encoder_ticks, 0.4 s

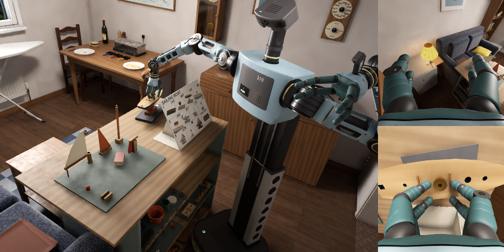R joints 11 95 -53 63 -63 56 -73, 277 -693 141, 0 0 -100, -82 -57 0, 35, tips 18 -26 131, 19 25 131, -19 25 131, -19 -25 131. L joints 116 127 -51 134 -65 72 -79, 306 407 646, 94 -10 -33, -9 -100 2, 112, tips 19 66 131, 19 -66 131, -19 -66 131, -19 66 131. Torso joints 928. Base. Camera 900 751 924, -45 -71 -54, -87 49 8
2171,3125,1449,2760,1329,2686,1214,35,18,-26,131,19,25,131,-19,25,131,-19,-25,131,3373,3497,1466,3571,1308,2871,1144,112,19,66,131,19,-66,131,-19,-66,131,-19,66,131,928,0,0,2048

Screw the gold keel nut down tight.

2174,3123,1440,2748,1341,2686,999,35,18,-26,131,19,25,131,-19,24,131,-19,-25,131,3373,3497,1466,3571,1308,2871,1144,112,19,66,131,19,-66,131,-19,-66,131,-19,66,131,928,0,0,2048
